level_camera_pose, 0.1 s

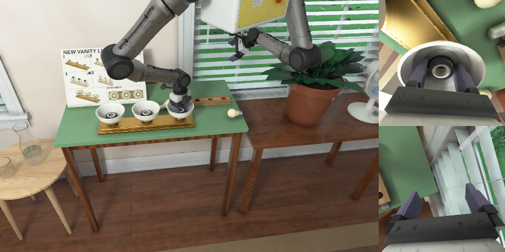R 249 644 1460, -60 67 44, 4 -53 85, 94. L -29 796 1107, 0 100 0, 71 0 71, 57. Base. Camera 874, 1 63 78, 100 -2 0
R562661615440567544504447585094 L493699527500600500571500571057 B500500500

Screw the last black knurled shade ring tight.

L493699527500600500561500579057
